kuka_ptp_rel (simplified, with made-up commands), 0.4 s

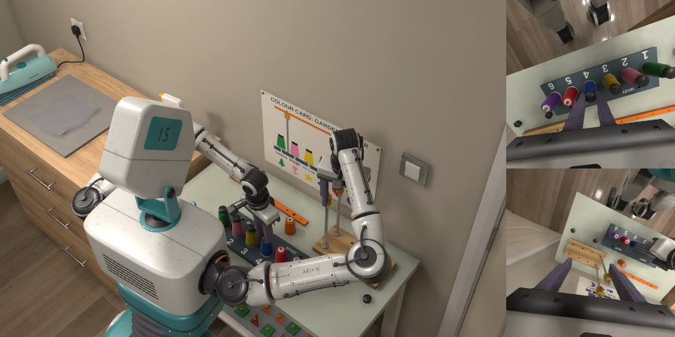R joints 125 58 -99 99 109 -103 34, 441 -310 328, 8 1 -100, -14 99 0, 90. L joints 109 -3 -111 94 103 -65 75, 384 -83 114, 9 -3 -100, 30 95 0, 25. Torso joints 362. Base. Camera -547 -761 1554, 57 43 -70, 56 -83 -6

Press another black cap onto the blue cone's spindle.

R: PTP_REL {A1 -0.05, A2 -0.10, A3 -0.01, A4 -0.23, A5 -0.01, A6 -0.02, A7 -0.13}
L: PTP_REL {A1 -0.80, A2 -0.22, A3 -0.57, A4 -0.28, A5 -0.70, A6 0.50, A7 0.11}
L: GRIP(0.0)
